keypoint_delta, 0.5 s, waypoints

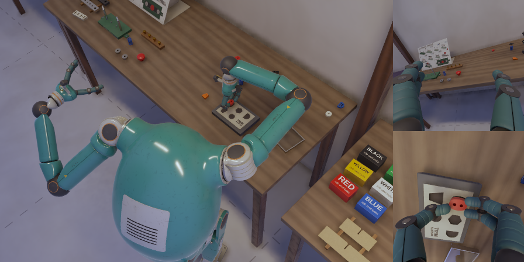R 11 1408 1098, 0 100 0, 56 0 83, 22, tips 0 -22 129, 12 18 131, -12 16 130. L -577 1224 1144, 63 7 77, 71 36 -61, 126, tips 0 75 145, 12 -74 147, -12 -74 147. Base. Camera 1445, -8 82 56, 100 10 0

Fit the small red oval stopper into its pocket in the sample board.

R501504502507499512492499487t500504498i500497498m500498499 B500500500
